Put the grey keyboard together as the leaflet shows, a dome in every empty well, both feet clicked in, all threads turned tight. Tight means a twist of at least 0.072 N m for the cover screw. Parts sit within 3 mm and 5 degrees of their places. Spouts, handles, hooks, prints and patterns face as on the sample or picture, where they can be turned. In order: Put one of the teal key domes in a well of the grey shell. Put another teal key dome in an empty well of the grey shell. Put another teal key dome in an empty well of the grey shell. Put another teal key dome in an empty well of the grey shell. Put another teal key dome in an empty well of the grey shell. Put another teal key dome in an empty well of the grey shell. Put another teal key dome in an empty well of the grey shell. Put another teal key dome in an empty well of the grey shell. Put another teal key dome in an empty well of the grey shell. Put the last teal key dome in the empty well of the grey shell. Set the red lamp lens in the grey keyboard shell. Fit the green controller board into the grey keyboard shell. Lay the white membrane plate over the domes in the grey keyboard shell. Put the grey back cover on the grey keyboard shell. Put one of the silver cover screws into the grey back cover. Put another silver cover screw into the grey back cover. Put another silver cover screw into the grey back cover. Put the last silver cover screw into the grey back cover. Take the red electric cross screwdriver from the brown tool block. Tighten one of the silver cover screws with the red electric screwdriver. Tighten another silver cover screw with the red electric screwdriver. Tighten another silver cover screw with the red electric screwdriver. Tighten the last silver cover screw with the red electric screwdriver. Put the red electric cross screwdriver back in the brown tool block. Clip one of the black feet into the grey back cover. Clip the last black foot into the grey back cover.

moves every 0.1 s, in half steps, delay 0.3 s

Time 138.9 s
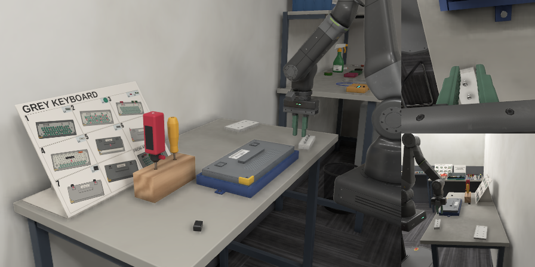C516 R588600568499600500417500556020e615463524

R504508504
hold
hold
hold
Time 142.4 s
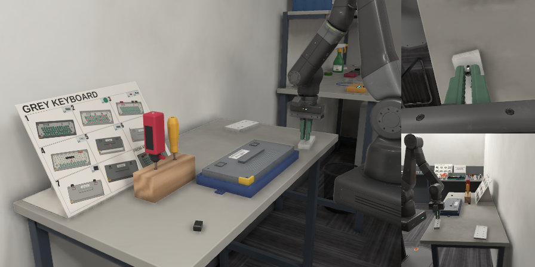C516 R593604573499600500417499556008e613465531

R394486473
R390496473
R390500473
R394502475
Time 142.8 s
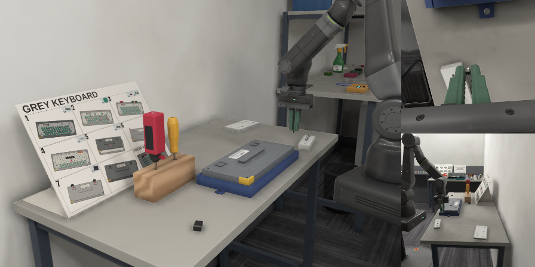C516 R580594570500600500417499556008e615463524

R412506479
R434510483
R466510490
R490508496
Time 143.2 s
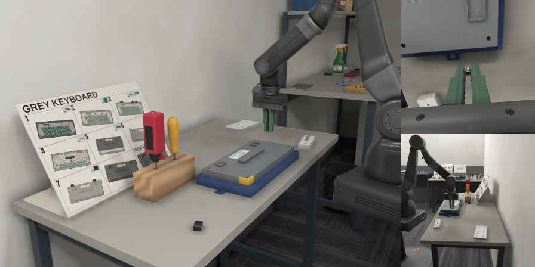C516 R556594564500600500417500556008e603467523

R502508500
R502506500
hold
R502500500
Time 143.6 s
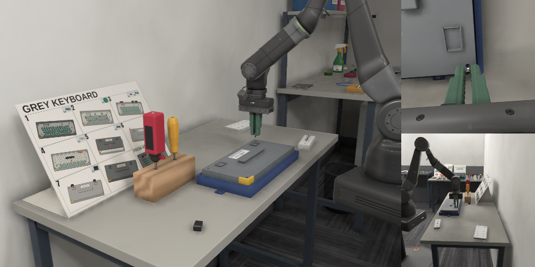C516 R547596562500600500417500556008e597469523

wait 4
R504498500
hold
hold
hold
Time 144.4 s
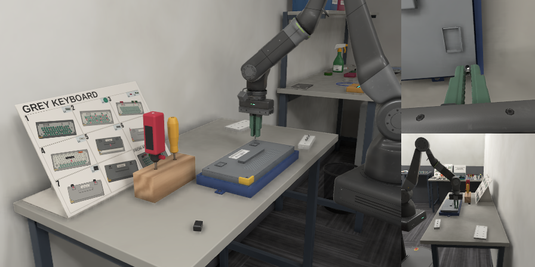C516 R547597562499600500417500556008e596469524

R502508498
R502516498
R502518498
R502514500
hold
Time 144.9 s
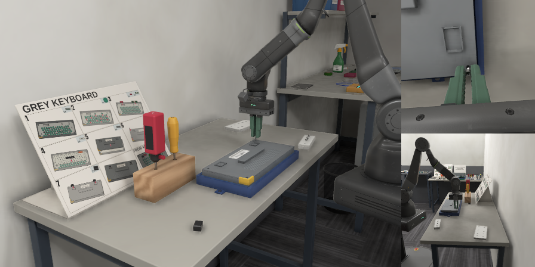C516 R547598562500600500417500556008e596470524

hold
R502500500
hold
R502500500500500500512
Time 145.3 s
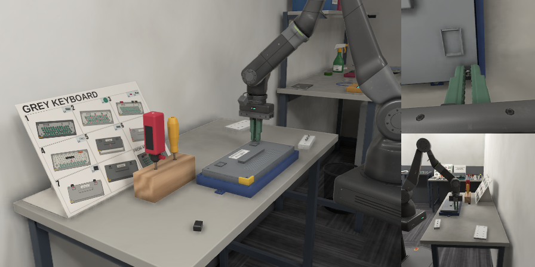C516 R547601562499600500417499556008e594471525

hold
hold
hold
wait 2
R502488500
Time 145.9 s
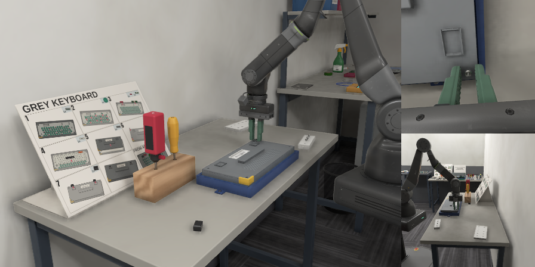C516 R547601562499600500417500556020e594471525

R506480500
R526480508
R552486517
R576490529
R592494533
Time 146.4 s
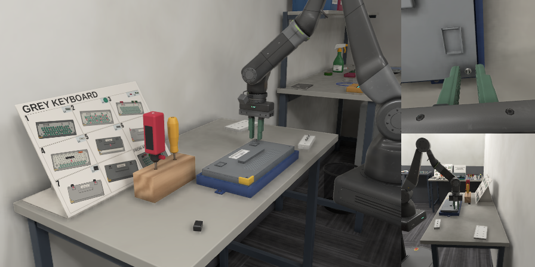C516 R548599562499600500417499556020e595470524

R598498535
R596500533
R596502535500500498500
R596504535
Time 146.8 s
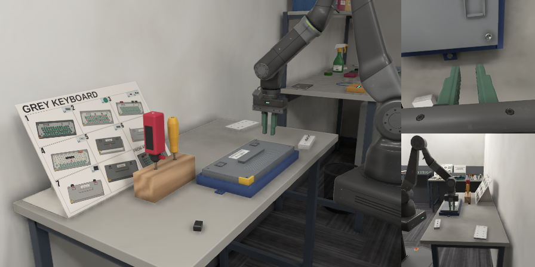C516 R562597567499600500417499556020e604467526

R594514533
R588524531
R564534523
R538538514
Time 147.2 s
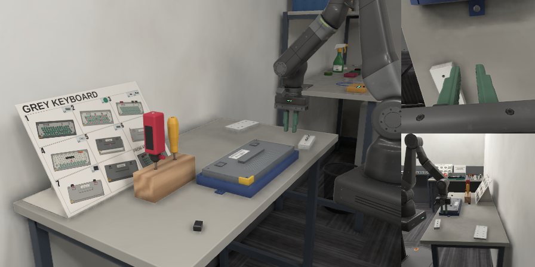C516 R582597575499600499417500556020e613465528

R516530504
R504518502
R500510500
R500508498
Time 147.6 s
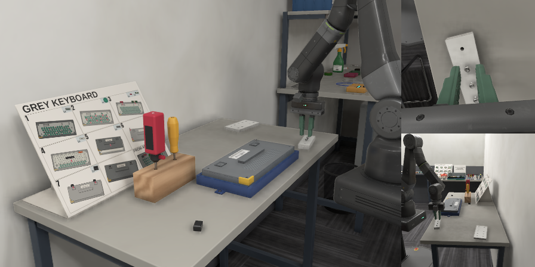C516 R596604580499600499417500556020e614466535

hold
hold
R502500500
hold
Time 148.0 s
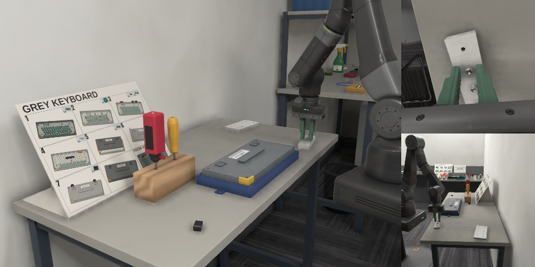C516 R597607580500600500417500556020e612467538

hold
hold
R500500500500500500487
hold
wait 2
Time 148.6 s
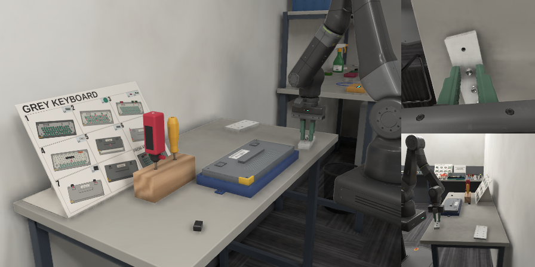C516 R597607580500600500417500556020e612467538

hold
hold
R500498498500500500497
hold
hold
R500500500
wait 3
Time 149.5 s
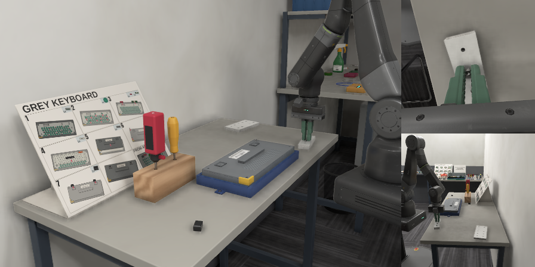C516 R597607580500600500417500556008e612467538

R502494498
R502488498
R500480500
R498474498
R492460486
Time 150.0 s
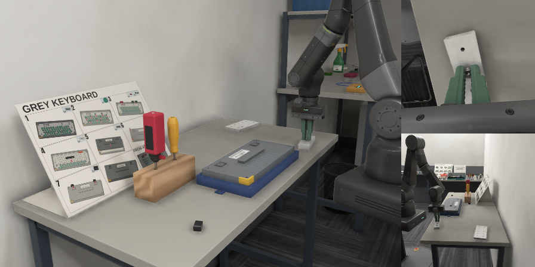C516 R597607580500600500417500556008e612467538

R482448470
R465452446
R453466427
R445482415
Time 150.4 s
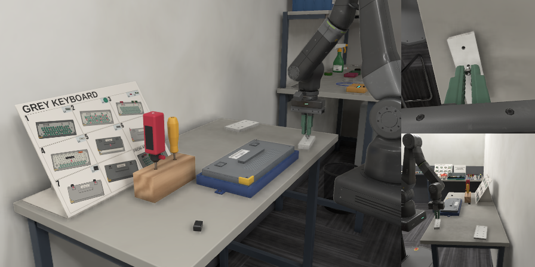C516 R596600578500600500417500556008e615465533

R443494413
R441500413
R445504417
R455508431
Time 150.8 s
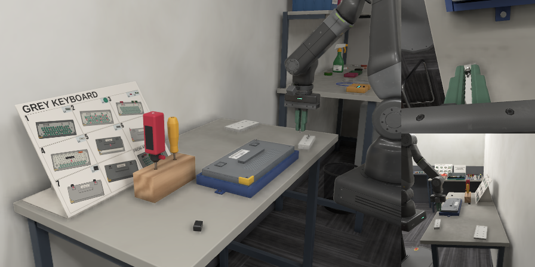C516 R585594563500600500417500556008e620461520

R467510448
R482510472
R494510490
R500508500
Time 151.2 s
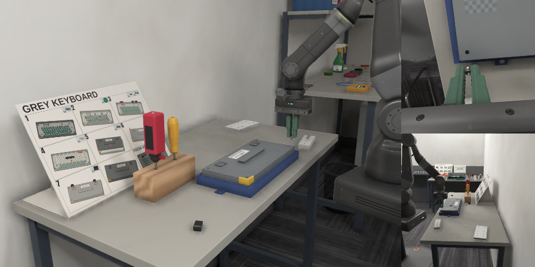C516 R575595547500600500417500556008e618461514

R502506500
R502504500
hold
hold
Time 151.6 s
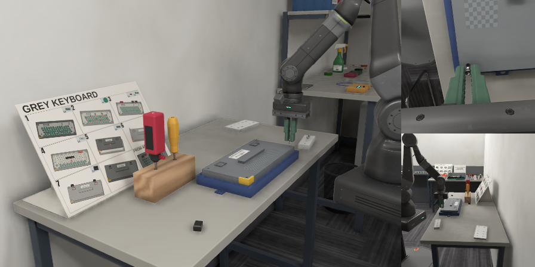C516 R573597545500600500417500556008e616462514

hold
R500508500
R500516500
R502518500
R502514500
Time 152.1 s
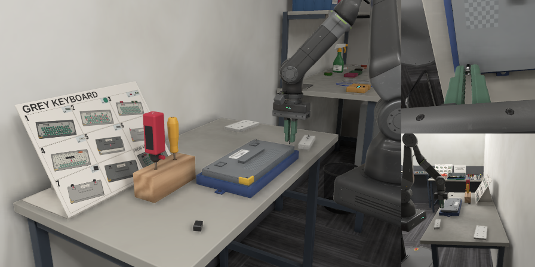C516 R573597545500600500417500556008e615462514

R502508500
hold
hold
R500500500500500500512
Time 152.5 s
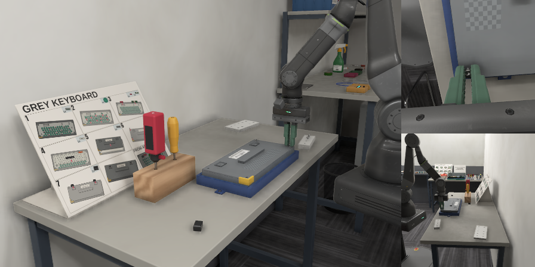C516 R573601545500600500417500556008e611463515

hold
hold
hold
hold
hold
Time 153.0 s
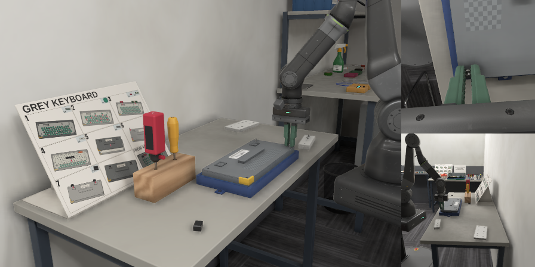C516 R573601545500600500417500556018e611463515

R502490500
R504480504
R516480522
R529486544
R541492563
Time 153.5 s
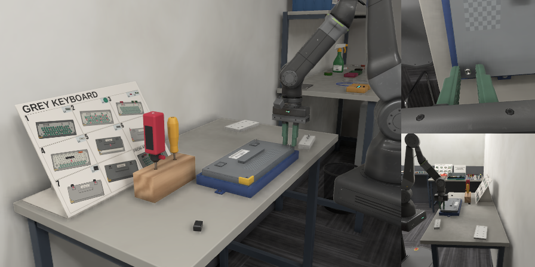C516 R573600545500600500417500556020e611463515

R549496577
R553498581
R553500583
R555502583
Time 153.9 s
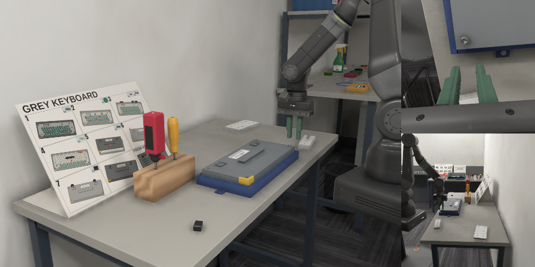C516 R580597555500600499417500556020e616462517

R553506583
R551516579
R547526573
R535534554
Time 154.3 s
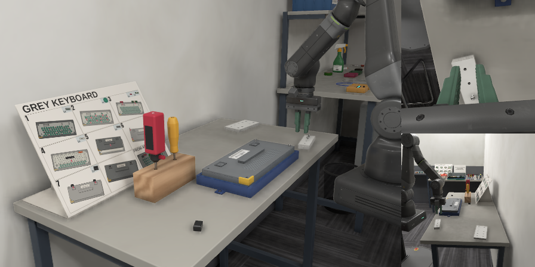C516 R591597573500600499417500556020e617463525

R520538532
R510530512
R502518502
R500510498
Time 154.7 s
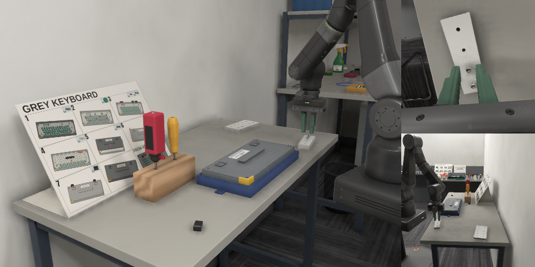C516 R599603586500600499417500556020e616466537

R500508498
hold
hold
hold
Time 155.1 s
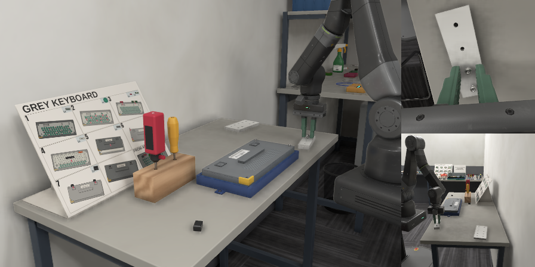C516 R600607587500600499417500556020e613468542

hold
hold
R500500498
hold
hold
R500498498
hold
R500500498500500500487
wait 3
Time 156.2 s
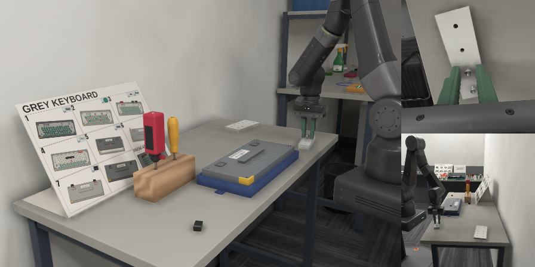C516 R600607587500600500417500556020e613469542

hold
hold
R500498500500500500497
hold
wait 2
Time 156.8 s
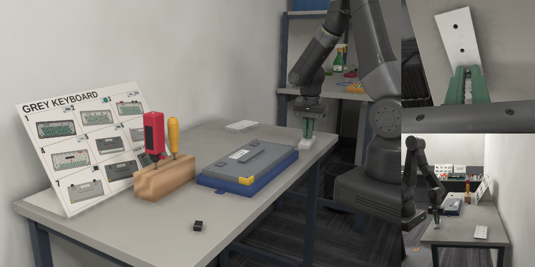C516 R600608587500600499417500556008e612469542

R502494498
R502488498
R502482498
R498474496
R488464480
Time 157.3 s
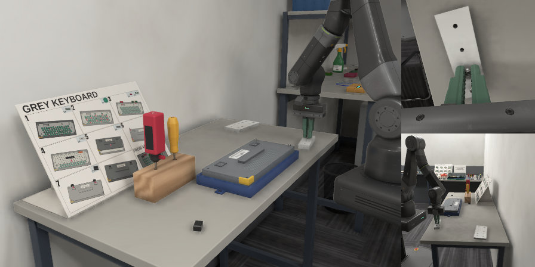C516 R600607587500600499417500556008e613469542

R473458458
R457462435
R447472419
R443482411
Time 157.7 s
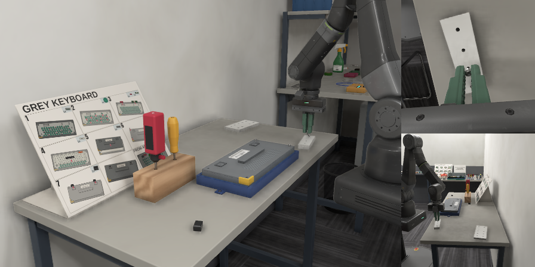C516 R598601584500600500417500556008e615466537

R443488409
R441490411
R441492411
R441496409
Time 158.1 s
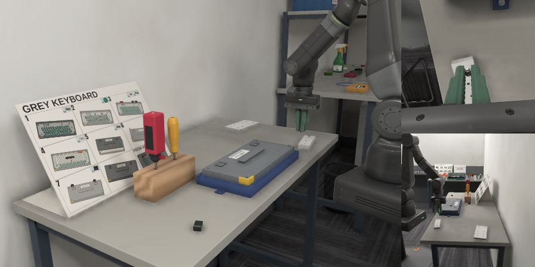C516 R587595567501600500417500556008e618462524

R441498409
R441498411
R441498411
R441500409
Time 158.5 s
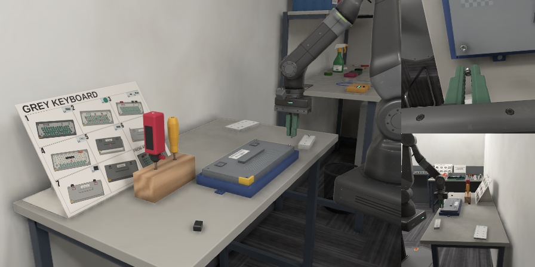C516 R574594548501600500417500556008e618461515

R439502409
R439502411
R441500411
R441500411
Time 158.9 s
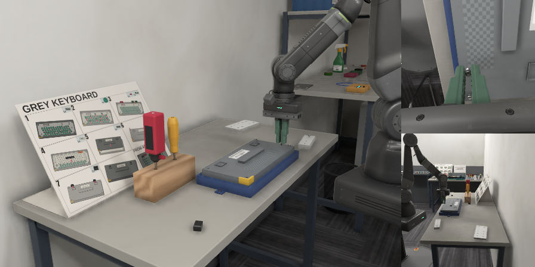C516 R562594529501600500417500556008e615462509

R439502411
R439502411
R441502411
R441502411
